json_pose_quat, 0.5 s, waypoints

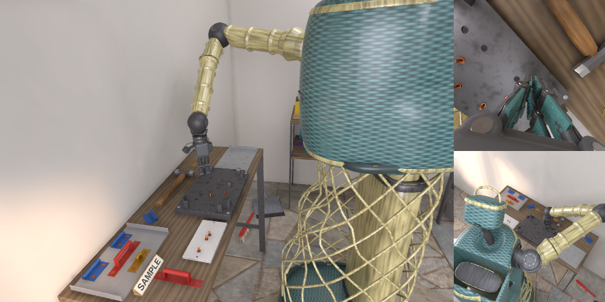R 584 -179 75, -1 0 -100, 28 -96 0, 4. Base. Camera 383 908 664, 8 -91 -41, -100 -5 -8
{"arm": {"position": [0.584, -0.179, 0.075], "rotation": [0.001, -0.990, -0.143, 0.005], "gripper": 0.004}, "base": [0.000, 0.000, 0.000]}

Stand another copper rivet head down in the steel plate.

{"arm": {"position": [0.584, -0.189, 0.062], "rotation": [-0.002, -0.989, -0.147, 0.001], "gripper": 0.000}}
